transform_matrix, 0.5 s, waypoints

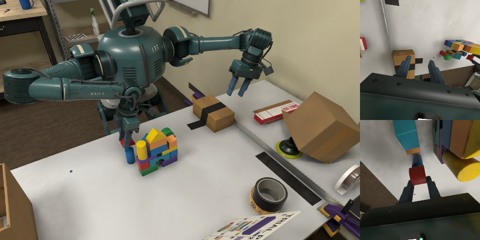R 334 -189 118, 0 -26 -97, 100 0 0, 33. L 431 241 241, -6 -30 -95, -17 -94 31, 45. Base. Camera 999 -353 744, -67 41 -63, 52 85 0
right matrix: -0.001 1.000 0.001 0.334 0.966 0.001 -0.260 -0.189 -0.260 0.001 -0.966 0.118; gripper: 0.033
left matrix: 0.984 -0.168 -0.057 0.431 -0.178 -0.937 -0.300 0.241 -0.003 0.305 -0.952 0.241; gripper: 0.045
base: 0.000 0.000 0.000

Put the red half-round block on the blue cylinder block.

right matrix: -0.001 1.000 0.001 0.334 0.967 0.001 -0.256 -0.190 -0.256 0.001 -0.967 0.101; gripper: 0.001
left matrix: 0.984 -0.170 -0.056 0.431 -0.179 -0.937 -0.301 0.242 -0.001 0.306 -0.952 0.241
